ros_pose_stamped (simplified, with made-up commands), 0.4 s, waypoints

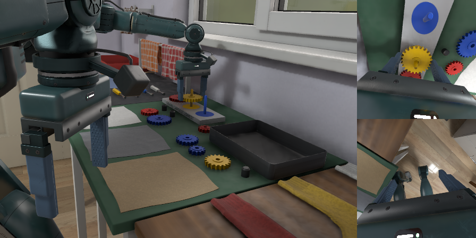R 334 -113 130, 0 0 -100, 0 -100 0, 110. L 335 619 57, 0 0 -100, -76 -65 0, 75. Base. Camera 530 -422 327, -21 92 -32, 97 23 3
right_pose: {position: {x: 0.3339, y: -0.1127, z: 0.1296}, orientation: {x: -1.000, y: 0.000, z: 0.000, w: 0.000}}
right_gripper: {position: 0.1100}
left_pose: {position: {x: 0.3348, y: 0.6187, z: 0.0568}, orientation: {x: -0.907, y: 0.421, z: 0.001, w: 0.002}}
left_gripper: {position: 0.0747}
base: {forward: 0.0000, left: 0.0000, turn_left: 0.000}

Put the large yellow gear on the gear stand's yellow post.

left_pose: {position: {x: 0.3354, y: 0.6184, z: 0.0461}, orientation: {x: -0.907, y: 0.421, z: 0.001, w: 0.001}}
left_gripper: {position: 0.0637}
